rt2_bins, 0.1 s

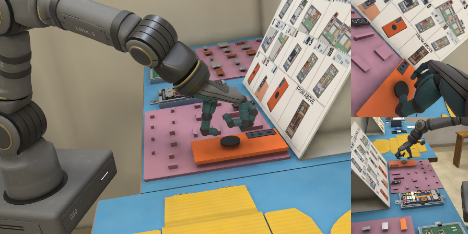R 541 -27 42, 1 1 -100, 94 35 1, 25, tips 14 13 91, 14 65 91, 5 36 62. Base. Camera 667 -633 352, -32 86 -39, 95 28 -14

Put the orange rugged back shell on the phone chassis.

0 128 128 125 128 128 128 178 128 128 128 128 128 128 128 128 128 128 128 128
